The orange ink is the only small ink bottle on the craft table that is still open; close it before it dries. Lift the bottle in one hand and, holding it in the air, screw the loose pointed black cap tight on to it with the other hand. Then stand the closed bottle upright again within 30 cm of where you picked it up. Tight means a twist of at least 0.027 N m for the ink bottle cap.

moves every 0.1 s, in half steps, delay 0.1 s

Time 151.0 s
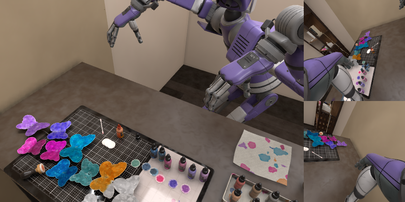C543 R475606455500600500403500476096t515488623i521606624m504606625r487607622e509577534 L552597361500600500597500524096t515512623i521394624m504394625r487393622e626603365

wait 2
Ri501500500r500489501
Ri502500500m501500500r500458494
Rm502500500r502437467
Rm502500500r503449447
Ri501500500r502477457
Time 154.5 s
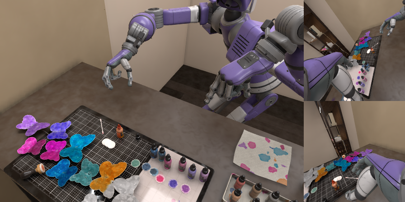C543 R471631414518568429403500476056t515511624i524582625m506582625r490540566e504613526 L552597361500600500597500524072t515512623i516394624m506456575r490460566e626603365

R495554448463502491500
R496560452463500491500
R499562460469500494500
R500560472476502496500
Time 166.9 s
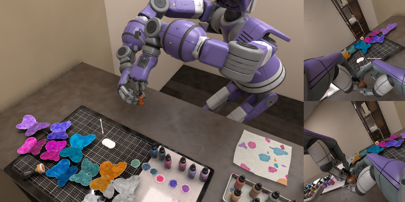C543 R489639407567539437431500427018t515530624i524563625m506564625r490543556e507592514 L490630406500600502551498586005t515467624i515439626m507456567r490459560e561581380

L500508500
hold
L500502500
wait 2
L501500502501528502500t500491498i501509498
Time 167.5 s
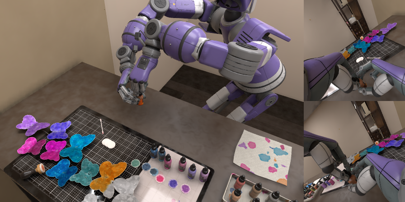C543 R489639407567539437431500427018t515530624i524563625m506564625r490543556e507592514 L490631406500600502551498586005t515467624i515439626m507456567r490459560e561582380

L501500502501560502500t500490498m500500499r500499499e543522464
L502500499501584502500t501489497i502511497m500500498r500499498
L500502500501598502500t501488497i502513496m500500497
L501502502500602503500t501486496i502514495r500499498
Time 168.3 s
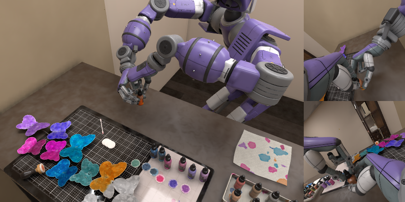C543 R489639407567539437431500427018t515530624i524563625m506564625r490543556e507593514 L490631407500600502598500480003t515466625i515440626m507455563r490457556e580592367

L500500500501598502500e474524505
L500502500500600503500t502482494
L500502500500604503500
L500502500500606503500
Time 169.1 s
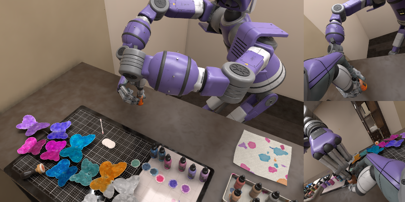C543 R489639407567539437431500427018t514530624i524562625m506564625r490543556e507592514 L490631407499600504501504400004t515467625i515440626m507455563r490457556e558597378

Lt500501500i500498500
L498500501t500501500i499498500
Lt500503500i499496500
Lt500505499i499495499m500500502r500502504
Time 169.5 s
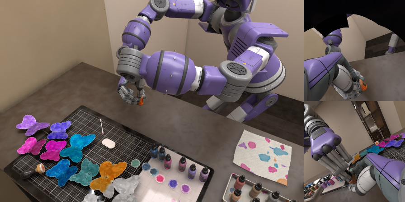C543 R489639407567539437431500427018t514530624i524562625m506564625r490543556e507592514 L490631407499600503500503400008t515470625i515437626m507455563r490457556e558597378

Lt500505499i500497499m500501507r500501505
Lt500502499m500500506r500501505
Lt500499500m500500503r500501505
L499500498499492498500m500500502r500501504
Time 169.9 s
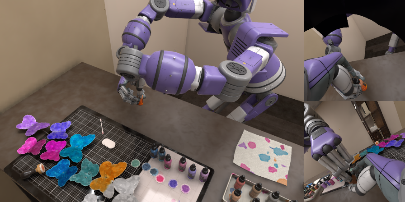C543 R489639407567539437431500427018t514530624i524562625m506564625r490543556e507592514 L490631407499600503500503400014t515474624i515433625m507456569r490458561e558597378

L499500498499482498500m499500502r500501504
L499500498500456500500i500501500
Rt504526491 L499500498502426499500m500500502
L502500499500408497500m500500502e578502456
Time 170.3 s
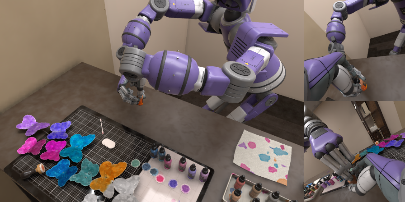C543 R489639407567539437432500427018t514530624i524562625m506564625r490543556e507592514 L490631407500600502517502401012t515472624i515433625m506456571r490459566e561596375

L503500500500402497500m500500502
L500500500502402499500m500500502
L500500500500402500500m500500502
L501500502500402500500e534480491
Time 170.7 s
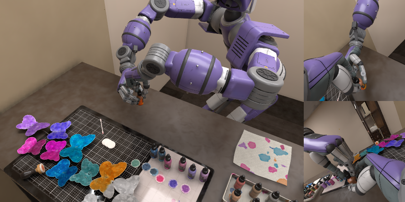C543 R489639407567539437432500427018t515530624i524563625m506564625r490543556e507592514 L490631406501600502582500443012t515472624i515434625m506457573r490460566e578593367

L501498502502402499500
L500500500502402499500
L498500501502402499500e468476518
L498500501500404497500
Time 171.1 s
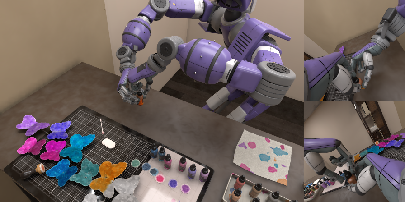C543 R489639407567539437432500427018t515530624i524563625m506564625r490543556e507592514 L490631407500600503599500512012t515472624i515434625m506457574r490460566e577588369

L498500501500400497500
L500500500498400497500
L500500500498402497500t500499500i500501500e427474553
L500500500498434497500t500495500i500505500
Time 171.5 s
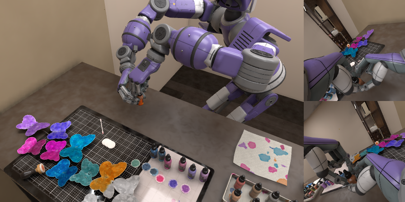C543 R489639407567539437432500427018t515530624i524563625m506564625r490543556e507592514 L490631407499600503566498576012t515472624i515434625m506457574r490460566e564582378

hold
Lt500496500i501505500
L500500500502506499500t500496500i500501500
L500500500500516500500t500497499i501504499
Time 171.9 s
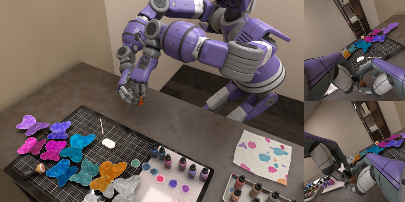C543 R489639407567539437432500427018t515530624i524563625m506564625r490543556e507592514 L490631407499600502549498587006t515468624i516438626m506457574r490460566e562581380

L500500500500526500500t500491497i501511496m500500498r500500498
L501502502500554500500t501485495i503517494m500500497r500500497
L501500502501586502500t501484495m500500497e561528454
L502500499501604502500i503516494m500500497r500500497
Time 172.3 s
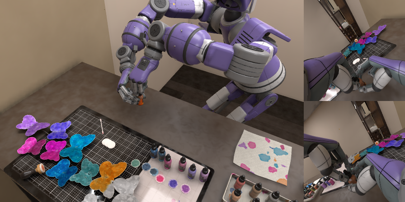C543 R489639407567539437432500427018t515530624i524562625m506564625r490543556e507592514 L490631407500600502574498567003t515466624i516439625m506456572r490459564e570584373

L502500499501610504500m500500497r500500497
L500502500501608504500t502485495m500500497e550538470
L500500500501600504500m500500497r500500497
L500500500502596503500
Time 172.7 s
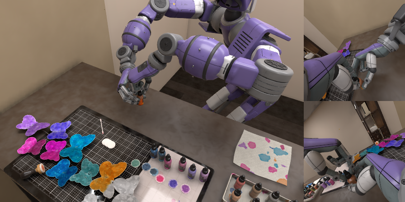C543 R489639407567539437431500427018t515530624i524562625m506564625r490543556e507592514 L490631407500600502600500494003t515466624i516440625m506456569r490459561e580591367

L500500500502594503500m500500497r500499497
L500500500500598503500e468524508
L498500501500602503500t503485495m500500497r500499498
L498500501501608502500
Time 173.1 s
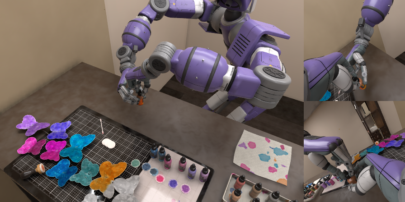C543 R489639407567539437431500427018t515530624i524562625m506564625r490543556e507592514 L490631406500600502571501429003t515466624i516440625m507456565r490458557e573595369

L498500501500612503500
L500500503500602503500m500499498r500499499e411506552
L500500503501560502500
L501500502500522500500
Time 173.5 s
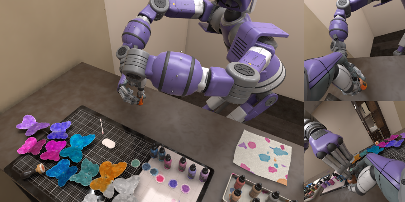C543 R489639407567539437431500427018t515530624i524562625m506564625r490543556e507592514 L490631407499600503504503400004t516467624i516440625m507456563r490458556e558597378

hold
hold
L500500500499496498500t501489497i501511497
L500498500499494498500t500497499i500503499
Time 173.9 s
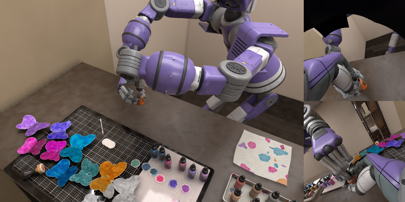C543 R489639407567539437431500427018t515530624i524562625m506564625r490543556e507592514 L490631407500600503500503400004t516467624i516440625m507455562r490457556e558596378

L500498500500490500500t500501500i500499500
L500500500500486500500t500501500i500499500
L500500500500478500500t500501500i500498500
L502500499500464500500t500502500i500498500
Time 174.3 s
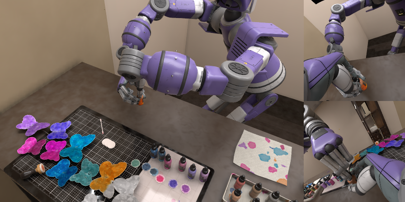C543 R489639407567539437432500427018t515530624i524562625m506564625r490543556e507592514 L490631407500600503509503400007t516469624i516438625m507455562r490457556e560596376

L502500499500434497500i500498500
L502500499500406497500t501501500
L502500499500396497500t500501500i500499500m500501505r500501504e578494464
L500498500502398499500i499499500m500502507r500501505
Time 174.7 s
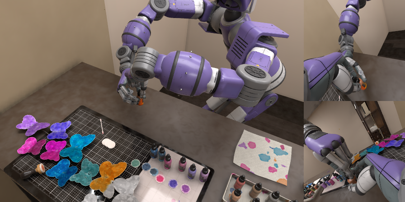C543 R489639407567539437432500427018t515530624i524562625m506564625r490543556e507592514 L490631406500600502552501414010t516471624i516436625m507455562r490457556e570595370

Rt504526490 L498498501500400500500t499501500i499499500m500501509r500501505e547466488
L498498501500404500500t499501500i499499500r500501505
L501500502502404499500m500499504r500501505
L500502500502404499500r500501504
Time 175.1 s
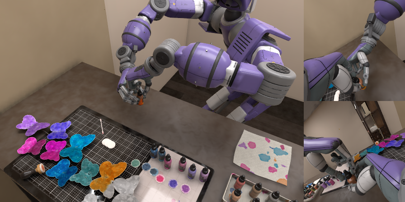C543 R489639407567539437432500427018t516530624i524563625m506564625r490543556e507592514 L490631407500600502598500481011t515472624i515435625m507457572r490459563e581587368

L500500500500400497500m500500502e465468523
L498498501500396497500
L497498500500392497500e429466546
L499498498499390496500e420474553
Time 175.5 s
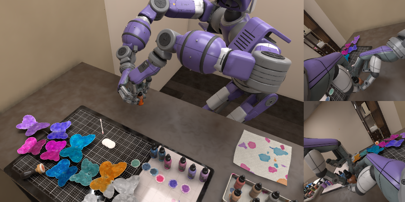C543 R489639407567539437432500427018t516530624i524563625m506564625r490543556e507592514 L490631407499600503584499554011t515472624i515434625m507457574r490460566e570580374

L500502500498412497500t500495500i501505500
L501502502498456497500
Lt500495500i501505500
L502500499499504498500t500495500i499500500
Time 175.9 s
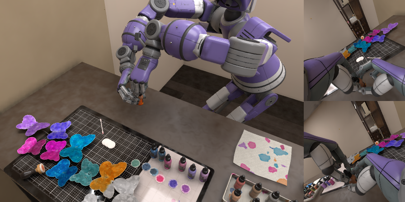C543 R489639407567539437432500427018t516530624i524563625m506564625r490543556e507592514 L490631407499600503548498588006t515468625i516438626m507457574r490460566e562578381

L500500500500512500500t500495498i500506498
L498500501500522500500t501489496i502512496m500500497r500500498
L500500500500544500500t501484494i503519493r500500497
L500500500501578502500i503517494m500500497e555528457
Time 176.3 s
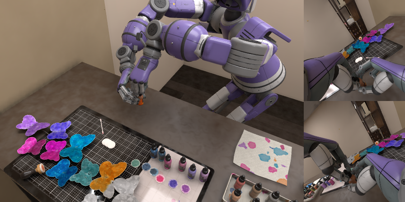C543 R489639407567539437431500427018t516530624i524563625m506564625r490543556e507592514 L490631407500600502559498581004t516466624i516439625m507457572r490460565e565579378

L503500500501602502500m500500497r500500497
L502500499500610503500m500500497r500500497
L500500500501608504500m500500497
L500500500502600503500m500500497r500500497e537536476
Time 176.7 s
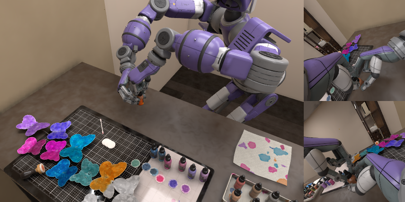C543 R489639407567539437431500427018t516530624i524563625m506564625r490543556e507592514 L490631407501600502598499519003t515466624i516439625m507456569r490460561e579586369

L500500500502598503500
L499500498502598503500m500500497r500499497
L499500498502596503500e472528504
L500500500500600503500
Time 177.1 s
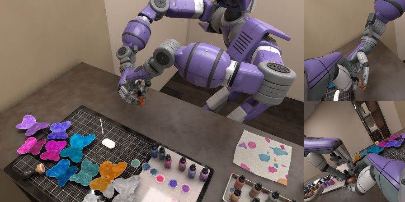C543 R489639407567539437431500427018t516530624i524563625m506564625r490543556e507592514 L490631406500600502586501448003t515466624i516439625m507456565r490459558e578592368

L500500500500608503500t502485495m500499498r500499499
L498500501501612504500
L498500501501608504500t502487496i502514495r500499499
L500500503498572501500t501494498i501506498m500500501
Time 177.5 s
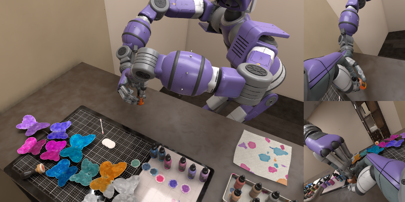C543 R489639407567539437431500427018t516530624i524563625m506564625r490543556e507592514 L490631406499600503524503403004t515466624i516440625m507455563r490458556e562594375

L500500503499526498500t499500500i500499500m500501501r500501501
L501500502499498498500t499501500i500498500r500501501
L502500499499490498500t500501500i500498500
L500500500499480498500t500501500i500498500e516506488
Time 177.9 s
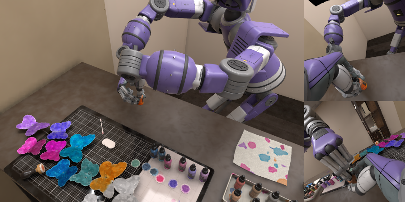C543 R489639407567539437431500427018t516530624i524563625m506564625r490543556e507592514 L490631407500600503504503400006t515468624i516438625m507456564r490459557e559594378

Rt502526490 L500500500500466500500t500501499i500498500
L502500499499438498500t500501499
L502500499499410498500
L502500499502400499500
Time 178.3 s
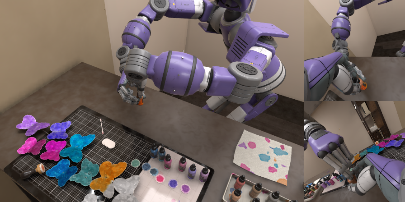C543 R489639407567539437432500427018t515530624i524563625m506564625r490543556e507592514 L490631407500600502531502405009t515470624i516436625m507456564r490459557e565595373

L500498500502400499500t500501500m500500503r500501503
L500498500502402499500t500501501i499499500m500500506r500501505
L500500500500404500500m499500506r500501506
L500500500499404498500t500501501i499499500m499500505r500500505e514472502
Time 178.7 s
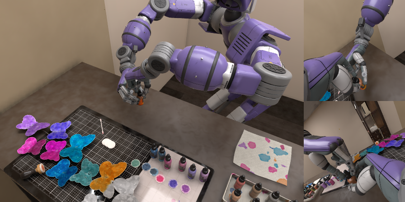C543 R489639407567539437432500427018t515530624i524563625m506564625r490543556e507592514 L490631406500600502591501459010t515471624i516435625m507457568r490460561e581588368

L498500501500404497500m499500505r500500504
L498500501500402497500m500500502
L500500500499396498500m500500502e455462530
L500498500499392498500r500500501
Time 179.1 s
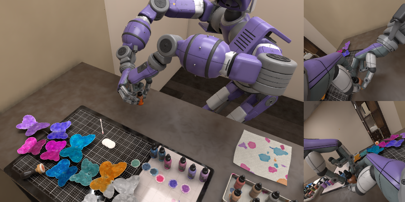C543 R489639407567539437432500427018t515530624i524563625m506564625r490543556e507592514 L490632407500600503595499530011t514472625i515434625m506457573r490460565e576581372

L497500500498390497500
L499500498498400497500e426470558
L500500500498440497500
L501500502499480498500
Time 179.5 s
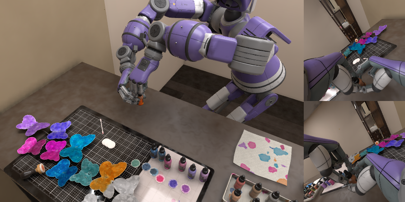C543 R489639407567539437432500427018t515530624i524563625m506564625r490543556e507592514 L490631407499600503550498587011t514472625i515434625m506457573r490460566e563575382

L502500499499496498500
Lt501496500i500502500
Lt500494500i500504500
hold
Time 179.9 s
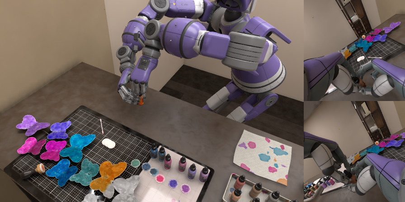C543 R489639407567539437431500427018t515530624i524563625m506564625r490543556e507592514 L490631407500600502547498588009t515470625i515435625m506457573r490460566e562575382

Lt500495500i500504500
Lt500500499
Lt501493498i501506498r500500499
Lt501487496i502512496m500500497r500500497
Lt502482494i503516494
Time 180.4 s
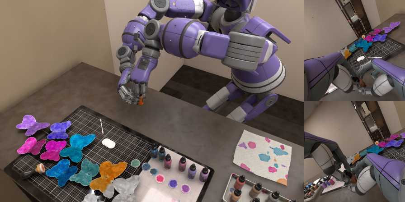C543 R489639407567539437431500427018t515530624i524563625m506564625r490543556e507592514 L490631406500600502547498588004t515467624i515438625m506457573r490460566e562575382

Lm500500497r500500497
Lt502483494m500500497r500500497
Lm500500497
Lm500500497r500500497
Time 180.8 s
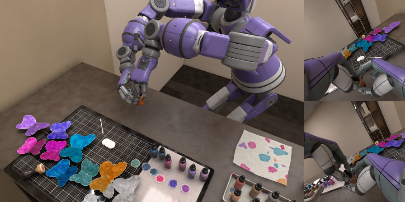C543 R489639407567539437431500427018t515530624i524563625m506564625r490543556e507592514 L490631407500600502547498588003t515466624i516439625m506457569r490460561e562575382

hold
L500500500500506500500m500500497r500499497
L500500500501530502500
L500500500501556502500
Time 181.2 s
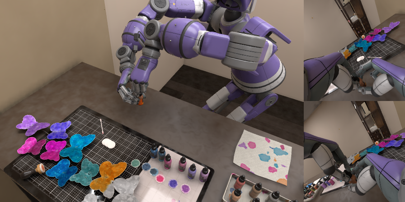C543 R489639407567539437431500427018t515530624i524563625m506564625r490543556e507592514 L490631407500600502551498586003t515466624i516439625m506457566r490459558e564575381

L502500499501576502500m500499498r500499498
L500500500501588502500e558534454
L500500500500592503500
L500500500500592503500
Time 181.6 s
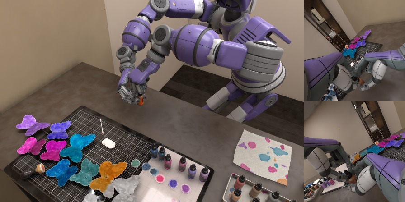C543 R489639407567539437431500427018t515530624i524563625m506564625r490543556e507592514 L490632407500600502590499544003t515465624i516439625m506456564r490458556e576581372

L501500502501594502500e536538474
L500498500502588503500
L499500498501572504500
L500500500500552503500
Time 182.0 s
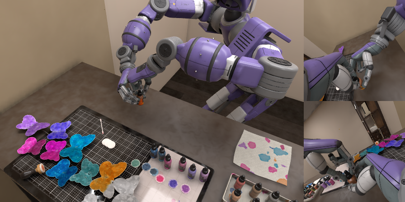C543 R489639407567538437431500427018t515530624i524563625m506564625r490543556e507592514 L490632407501600502599500485003t514465624i516439625m506456564r490458556e581587368

L501498502501546502500
L500500500500546500500
L500500500498546501500
L500500500500546503500
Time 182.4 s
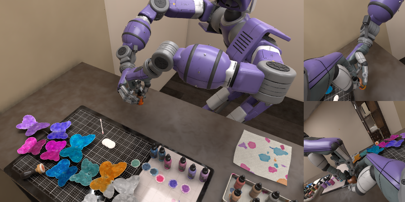C543 R489639407567539437431500427018t515530624i524562625m506564625r490543556e507592514 L490632406500600503587501450003t515465624i516439625m506456564r490458556e579589368

L501500502501546502500
L501500502500542500500
R500500500 L500500500500494500500
hold
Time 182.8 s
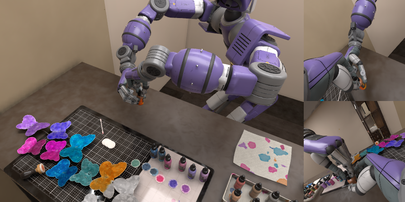C543 R489639407567539437431500427018t515530624i524562625m506564625r490543556e507592514 L490632406500600503566502425003t517466624i516439625m506456564r490458556e576591369

hold
hold
hold
L500500500500510500500
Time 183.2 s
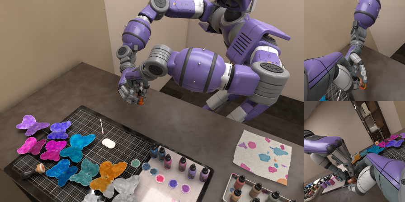C543 R489639407567539437431500427018t515530624i524562625m506564625r490543556e507592514 L490632406499600503573502431003t516465624i516439625m506456564r490458556e577591368

L500500500500520500500
L500500500500522500500
L500500500500522500500
L500500500498524501500
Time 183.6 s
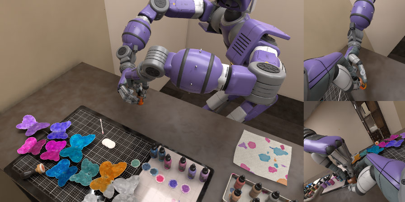C543 R489639407567539437431500427018t515530624i524562625m506564625r490543556e507592514 L490632406500600503565502424003t517465624i516439625m506456564r490458556e575591369

L500500500498524501500t498484495i502516494m500499499r500499500
L501500502500522500500
L501500502500522500500
L500500500500498500500
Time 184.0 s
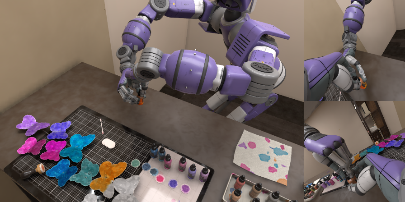C543 R489639407567539437431500427018t515530624i524562625m506564625r490543556e507592514 L490632406499600502548502413003t518465624i515439625m507455563r490457556e570592371

hold
Lt497485494
hold
hold
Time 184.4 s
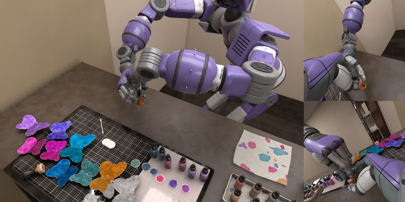C543 R489639407567539437431500427018t515530624i524562625m506564625r490543556e507592514 L490632406499600502551502414003t517465624i515439625m507455563r490457556e572592370

Lt497487495i503514495
Lt499494498i501506498
Lt500501500i500499500
hold
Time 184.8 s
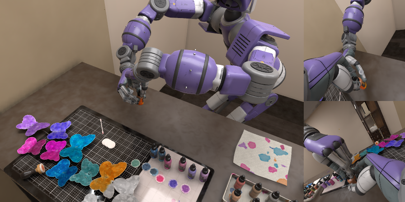C543 R489639407567539437431500427018t515530624i524562625m506564625r490543556e507592514 L490632406499600502551502414005t518466624i515438625m507455563r490457556e572592370

Lt500502500i500499500
Lt500502500i500498500
Lt499505500i500496500m500500501
Lt498509500i499493500m500499503r500502505
